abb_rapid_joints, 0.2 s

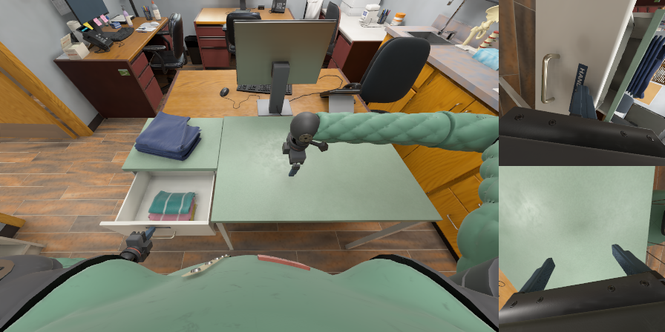R joints 76 54 -94 136 65 -85 -7, 539 -164 973, 14 0 -99, -99 -1 -14, 108. L joints 41 83 -122 132 -52 -64 35, 327 435 745, 81 1 -58, 58 0 81, 0. Torso joints 766. Base. Head 0 54. Camera 129 2 1515, 58 0 -81, 0 -100 0
T_ROB_R: MoveAbsJ [76.2,53.6,-93.7,135.9,65.2,-84.6,-6.6], vmax, fine, tool0;
T_ROB_R: g_MoveTo 107.7;
T_ROB_L: MoveAbsJ [41.2,83.2,-122.2,131.9,-52.0,-64.1,34.7], vmax, fine, tool0;
T_ROB_L: g_MoveTo 0.0;
Set_torso [765.6];
Set_base [0.0,0.0,0.0];
Set_head [-0.1,54.3];

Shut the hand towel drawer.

T_ROB_R: MoveAbsJ [76.1,53.6,-93.7,135.8,65.2,-84.6,-6.7], vmax, fine, tool0;
T_ROB_L: MoveAbsJ [42.1,82.8,-121.0,131.4,-50.4,-63.2,34.1], vmax, fine, tool0;
Set_base [0.2,0.1,0.0];
